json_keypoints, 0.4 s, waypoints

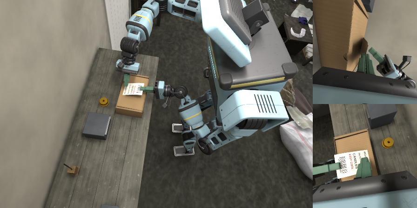R 519 -47 135, 10 49 -86, 98 -20 0, 0. L 431 -23 121, 96 -18 -21, 20 -5 98, 0. Base. Camera 472 516 1022, -11 -44 -89, -99 4 10
{"right": {"points": [507.4, -105.9, 238.8, 509.7, -44.6, 135.1, 529.3, -48.6, 135.1]}, "left": {"points": [315.9, -1.4, 145.3, 433.3, -23.5, 130.5, 429.3, -22.6, 110.9]}, "base": [0.0, 0.0, 0.000]}

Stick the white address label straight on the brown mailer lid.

{"right": {"points": [507.4, -98.2, 211.6, 509.8, -36.9, 108.0, 529.4, -40.8, 108.1]}, "left": {"points": [316.0, -1.0, 132.3, 433.5, -23.2, 117.6, 429.4, -22.3, 97.6]}}
